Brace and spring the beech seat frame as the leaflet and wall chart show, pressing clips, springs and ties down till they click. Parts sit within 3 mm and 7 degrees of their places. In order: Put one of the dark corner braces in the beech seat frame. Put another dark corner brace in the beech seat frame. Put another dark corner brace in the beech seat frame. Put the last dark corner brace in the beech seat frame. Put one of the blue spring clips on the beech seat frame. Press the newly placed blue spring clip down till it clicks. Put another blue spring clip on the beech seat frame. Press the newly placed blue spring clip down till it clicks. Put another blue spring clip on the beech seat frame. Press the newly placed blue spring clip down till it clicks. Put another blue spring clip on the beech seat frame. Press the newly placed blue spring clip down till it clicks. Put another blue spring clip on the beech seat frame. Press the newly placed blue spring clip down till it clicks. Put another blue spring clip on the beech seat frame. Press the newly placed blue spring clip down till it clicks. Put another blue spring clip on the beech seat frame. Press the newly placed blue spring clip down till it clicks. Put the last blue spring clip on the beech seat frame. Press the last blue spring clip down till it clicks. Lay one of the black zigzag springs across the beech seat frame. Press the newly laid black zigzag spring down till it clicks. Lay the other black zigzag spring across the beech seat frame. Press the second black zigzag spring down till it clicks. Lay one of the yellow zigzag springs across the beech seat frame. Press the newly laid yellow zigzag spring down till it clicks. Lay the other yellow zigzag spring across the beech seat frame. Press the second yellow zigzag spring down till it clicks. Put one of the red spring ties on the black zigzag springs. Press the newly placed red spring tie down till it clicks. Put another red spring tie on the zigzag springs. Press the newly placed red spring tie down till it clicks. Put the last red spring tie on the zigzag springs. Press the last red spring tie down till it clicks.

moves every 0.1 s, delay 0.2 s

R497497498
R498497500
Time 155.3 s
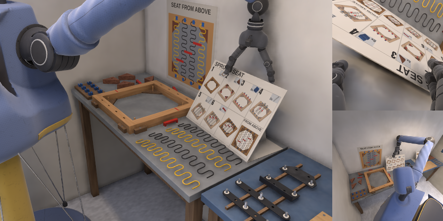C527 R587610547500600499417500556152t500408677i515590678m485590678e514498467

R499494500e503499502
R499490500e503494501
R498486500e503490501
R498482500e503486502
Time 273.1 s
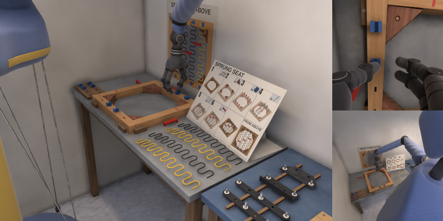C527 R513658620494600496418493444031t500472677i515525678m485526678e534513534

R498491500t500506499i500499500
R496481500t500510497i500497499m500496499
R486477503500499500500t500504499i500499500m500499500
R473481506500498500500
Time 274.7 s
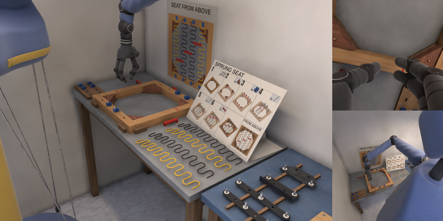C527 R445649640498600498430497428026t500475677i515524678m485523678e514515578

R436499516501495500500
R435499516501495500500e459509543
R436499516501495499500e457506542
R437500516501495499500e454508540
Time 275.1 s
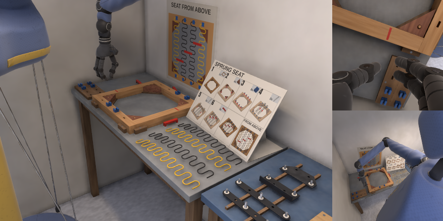C527 R417649647499600499436498423026t500475677i515524678m485523678e498518598

R446508514500495500500e460513531
R459519510500496500500e467519522
R476525505e478521512
R490524502
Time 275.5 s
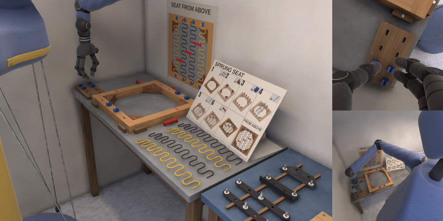C527 R393652654500600499442499418026t500475677i515524678m485523678e479523613

R497516500
R499505499501500500500
hold
hold
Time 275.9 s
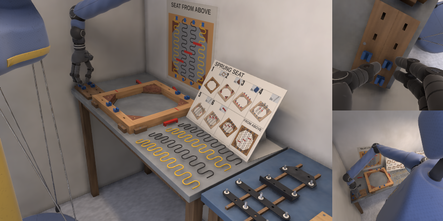C527 R389661655500600499443500418026t500475677i515524678m485523678e476529614

hold
hold
hold
R500500499
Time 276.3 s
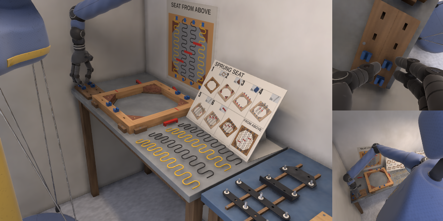C527 R388660655500600500443500418026t500475677i515524678m485523678e476528614

hold
hold
R498504501
R498510502
R498512501
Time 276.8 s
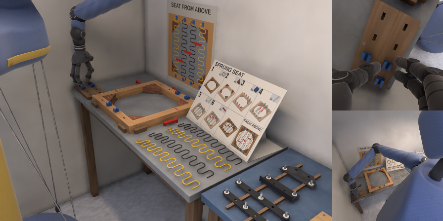C527 R389661655500600500443500418026t500475677i515524678m485523678e476529614

R499511501
R499510501
R498508500
R498505499
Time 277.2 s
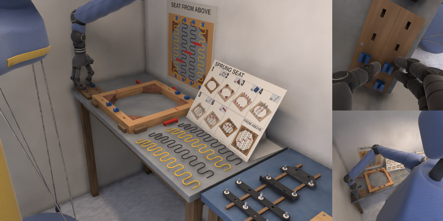C527 R389666655500600500443500418026t500475677i515524678m485523678e475532614

hold
hold
R499499500500501500500t500505500i500495500m500495500
R499498500
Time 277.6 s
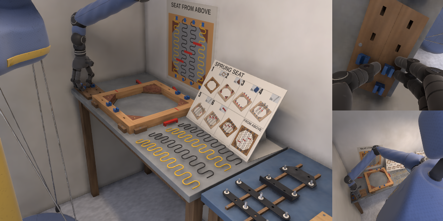C527 R389668655500600500443500418026t500475677i515523678m485523678e475534614

Rt500506500i500495500m500495500
Rt500502499i500498499m500498499
Rt500504498i500497499m500496499
Rt500507497i500495498m500494498
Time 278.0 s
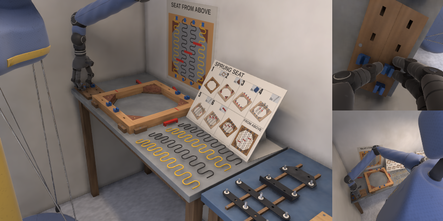C527 R389668655500600500442500418017t500480677i515518678m485520678e475534613

R498498500
R499490500i500496499m500493498
R499481499
R502470495m500492498
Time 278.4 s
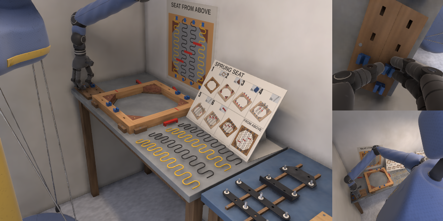C527 R389666656500600500442500418012t500482676i515514676m485520678e475533613

R506464489m500492497e514474496
R515470477
R523480465
R530491456
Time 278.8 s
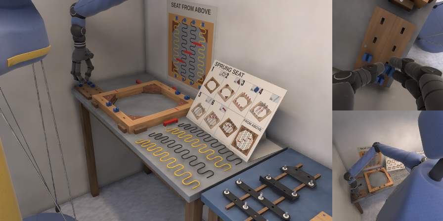C527 R391655652500600501442501418011t500482676i515513676m485519678e479526613

R534497452
R534500450499499500500e538497464
R534500450e538494462
R533499451
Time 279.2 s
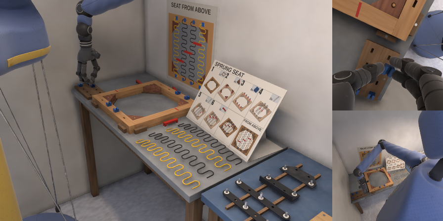C527 R404651633500600501442501418011t500482676i515513676m485519678e494522601

R532500452
R528503459
R522508467
R512513480
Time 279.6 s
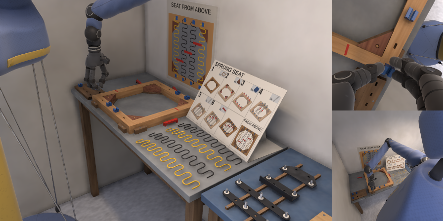C527 R419651612500600501443500418011t500482676i515513676m485519678e510521583

R504515493e504510491
R500510498e501505497
hold
hold
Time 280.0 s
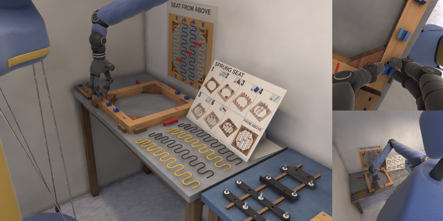C527 R424657605500600500443500418011t500482676i515513676m485519678e516524574

hold
R499500500
R499502500500498500500
R499503500500496500500
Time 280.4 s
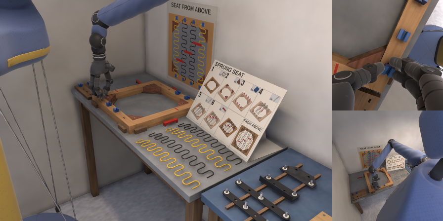C527 R424658604500600500443500418011t500482676i515513676m485519678e516524574

R499504500500496500500
R499504500
R499504500
R499504500
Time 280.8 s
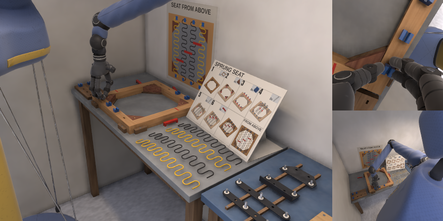C527 R424660605500600500447499415011t500482676i515513676m485519678e516526574

hold
hold
R499499499
Rt500505499m500491497
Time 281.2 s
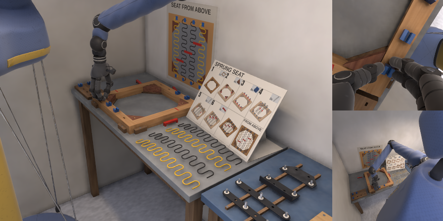C527 R424661605500600500447499415011t500482676i515513676m485519678e515527574

Rt500504499m500493498
Rt500501499m500498499
Rt500499500i500501500m500501500
Rt500498500i500503500m500502500
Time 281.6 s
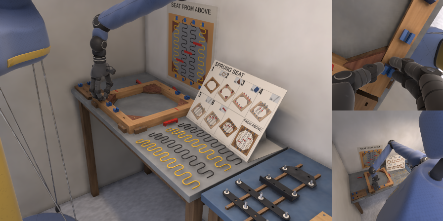C527 R424661604500600500447500415012t500482676i515513676m485519678e515527573

Rt500497500i500504500m500503500
Rt500496500i500505500m500504500
Rt500495500i500508501m500505500
Rt500495500i500508501m500503500
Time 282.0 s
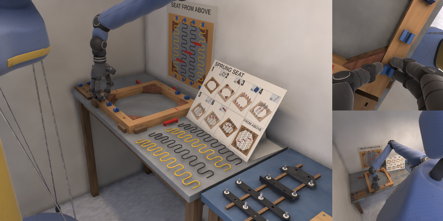C527 R424661604500600500447499415019t500478676i515516676m485523678e516527573

Ri500507501
Ri500504501
R499498500
R499491500
